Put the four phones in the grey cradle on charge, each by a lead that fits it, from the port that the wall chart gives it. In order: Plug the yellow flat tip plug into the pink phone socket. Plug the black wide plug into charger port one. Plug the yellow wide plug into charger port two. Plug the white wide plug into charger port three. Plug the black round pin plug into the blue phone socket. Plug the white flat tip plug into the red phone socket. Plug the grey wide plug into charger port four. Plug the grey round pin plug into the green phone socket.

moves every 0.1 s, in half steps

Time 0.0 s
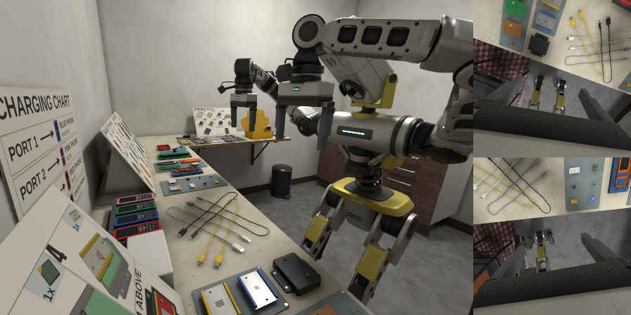C517 R506531452500600500446500584110e535483518 L535526367500600500446500584110e602483342

hold
R500496500 L500496500
R500486500e500486500 L500486500e500486500
R500474500e500472500 L500474500e500472500
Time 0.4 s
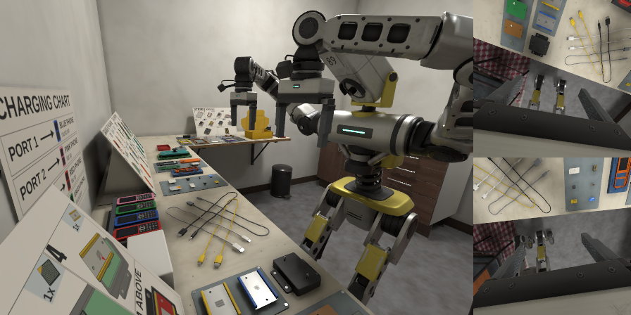C517 R506529452500600500446500584110e535482518 L535524367500600500446500584110e602482342

R500464500e500462500 L500464500e500462500
R500454500e501458499 L500454500e499458501
R500446500e501456499 L500446500e500456503
R500452500e501458499 L500452500e499458501
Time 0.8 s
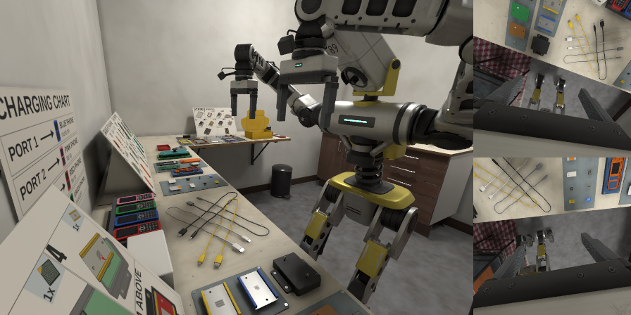C517 R506518452500600500446500584110e535473518 L535513367500600500446500584110e602473342

R500460500e500460500 L500460500e500460500
R500464500e500460500 L500464500e500460500
R500462500e500460500 L500462500e500460500
R500460500e500460500 L500460500e500460500
